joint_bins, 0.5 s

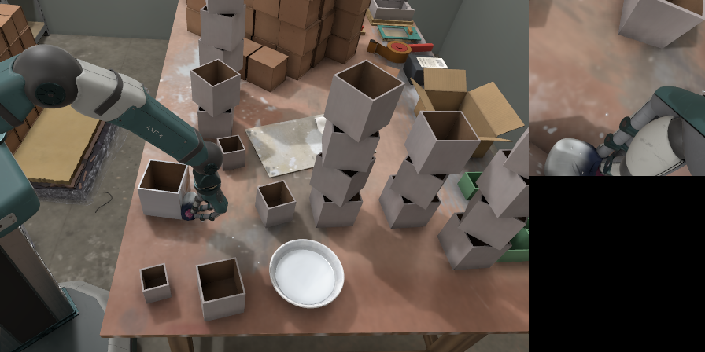R joints -70 62 80 38 31, 216 521 832, -46 -38 -80, 62 51 -60, 0, tips 11 35 124, 23 45 124, 5 49 126. Torso joints 711. Base. Camera 775 180 1709, -46 48 -74, 65 75 8

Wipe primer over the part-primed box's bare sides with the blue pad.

128 137 125 122 128 0 128 128 128 128 128 128 128 128 128 128 128 128 128
